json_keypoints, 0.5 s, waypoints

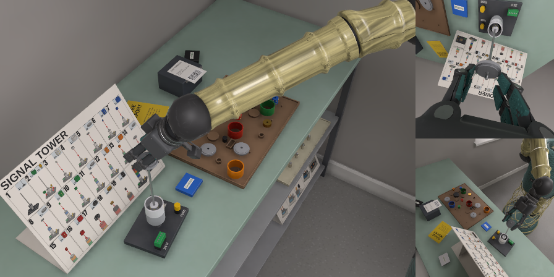R 815 249 310, 60 1 -80, -1 100 0, 49. Base. Camera 307 757 1122, 37 -57 -74, -84 -54 0
{"arm": {"points": [743.4, 248.2, 406.7, 815.5, 215.0, 310.2, 814.6, 283.8, 310.5]}, "base": [0.0, 0.0, 0.000]}

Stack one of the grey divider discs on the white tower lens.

{"arm": {"points": [742.6, 247.2, 299.2, 814.9, 219.5, 203.0, 814.0, 278.4, 203.3]}, "base": [0.5, 0.0, 0.000]}
